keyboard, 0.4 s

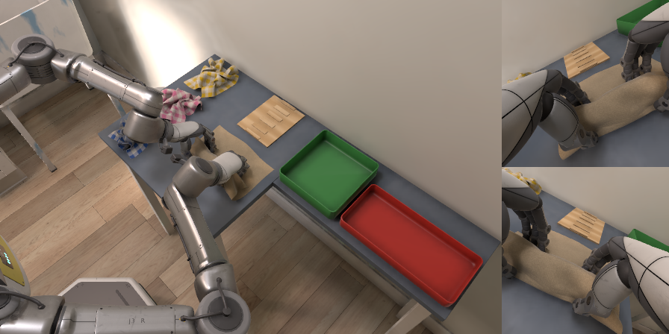R -139 948 620, -10 98 19, 72 -6 69, 46, tips 14 20 135, 25 81 135, 7 82 135, -12 78 132. L -216 948 699, 19 98 -10, -71 6 -70, 45, tips 14 -20 134, 25 -81 136, 6 -83 135, -11 -87 131. Base. Camera 968, -6 83 56, 100 7 0

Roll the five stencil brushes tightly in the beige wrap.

R> a3 r1 s2 i1 z13 thumb -1 -8 0 index 0 6 0 middle 0 6 0 ring 0 13 -1 L> a3 r1 s3 i1 l1 z13 thumb -1 7 0 index 0 -7 0 middle 0 -7 0 ring 0 -2 0
